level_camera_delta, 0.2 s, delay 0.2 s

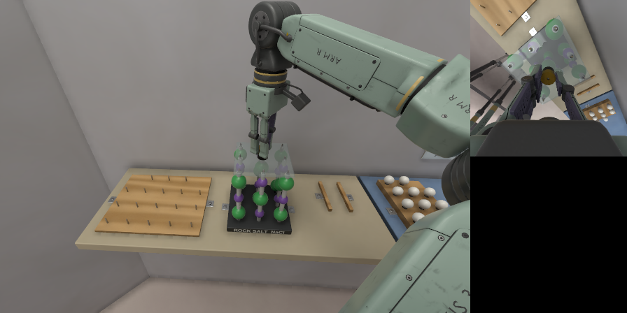R 68 278 436, 0 100 0, 63 0 78, 24. Camera 500, 0 58 81, 100 0 0

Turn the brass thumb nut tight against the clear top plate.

R499500499500494500512
